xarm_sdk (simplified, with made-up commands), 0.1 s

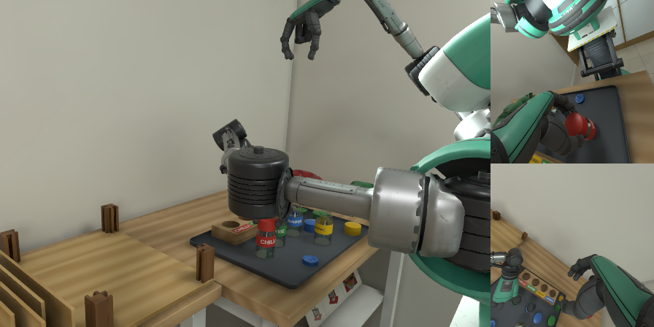R 513 -119 489, -1 -1 -100, 100 0 -1, 45, tips 15 17 124, 24 77 126, 6 77 126, -10 40 66, -21 39 59. L 489 10 99, 1 0 -100, 85 52 1, 37, tips 16 -19 124, 24 -71 125, 5 -71 125, -10 -43 56, -22 -41 51. Base. Camera 6 745 449, 59 -77 -24, -79 -62 5
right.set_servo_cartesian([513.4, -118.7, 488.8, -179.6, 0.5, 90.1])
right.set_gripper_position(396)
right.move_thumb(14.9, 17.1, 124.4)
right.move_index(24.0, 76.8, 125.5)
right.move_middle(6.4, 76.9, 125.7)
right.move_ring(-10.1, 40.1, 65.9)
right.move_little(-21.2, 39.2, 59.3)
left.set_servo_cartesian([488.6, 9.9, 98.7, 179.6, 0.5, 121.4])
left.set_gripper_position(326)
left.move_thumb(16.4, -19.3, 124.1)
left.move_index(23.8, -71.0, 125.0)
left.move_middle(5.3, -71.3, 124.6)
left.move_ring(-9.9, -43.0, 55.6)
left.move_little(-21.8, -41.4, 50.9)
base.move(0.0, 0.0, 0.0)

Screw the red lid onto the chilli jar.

right.set_servo_cartesian([515.0, -119.5, 488.1, -179.5, 0.4, 90.2])
right.set_gripper_position(397)
right.move_thumb(14.7, 17.1, 124.4)
right.move_index(24.0, 77.3, 125.5)
right.move_ring(-10.2, 40.0, 65.8)
right.move_little(-21.6, 39.1, 59.4)
left.set_servo_cartesian([488.5, 9.0, 88.3, 179.7, -0.2, 94.9])
left.set_gripper_position(195)
left.move_thumb(18.4, -55.2, 112.1)
left.move_index(21.9, -55.1, 121.1)
left.move_middle(5.2, -54.7, 119.1)
left.move_ring(-10.0, -43.2, 55.2)
left.move_little(-21.5, -41.4, 51.0)
base.move(-0.1, 0.0, 0.0)
